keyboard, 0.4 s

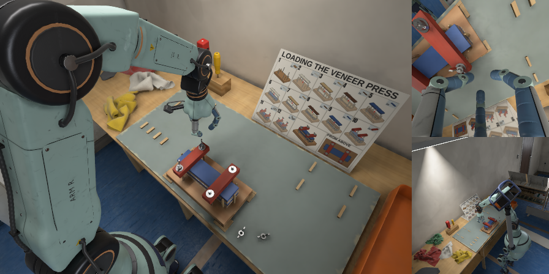R -54 565 471, 0 100 -1, 31 0 95, 38, tips 0 -22 145, 26 15 147, -25 15 146. Base. Camera 741, -6 79 61, 100 7 0

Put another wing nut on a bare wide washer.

> r2 z5 thumb 0 -8 3
